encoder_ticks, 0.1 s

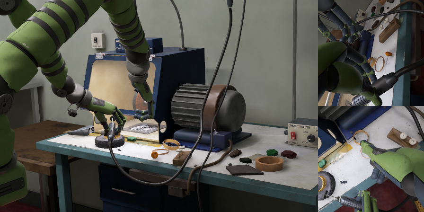R joints -5 47 3 88 -11 27 76, 736 -53 191, -2 77 -64, 55 -52 -65, 0, tips 74 112 91, 22 80 122, 4 84 130. L joints -48 67 -44 104 -28 -32 2, 721 13 104, 47 20 -86, -58 80 -13, 21, tips 14 -25 148, 23 -61 144, 6 -62 144. Torso joints 492. Camera -624 -1242 565, 78 60 -20, 60 -80 -4
1996,2587,2077,3044,1921,2359,2914,0,74,112,91,22,80,122,4,84,130,1497,2805,1546,3235,1730,1687,2073,21,14,-25,148,23,-61,144,6,-62,144,492

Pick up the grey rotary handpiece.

1967,2664,2077,2983,1915,2353,2946,0,73,112,91,22,80,122,4,84,130,1497,2805,1546,3236,1731,1686,2073,7,18,-58,144,20,-40,135,6,-49,139,492
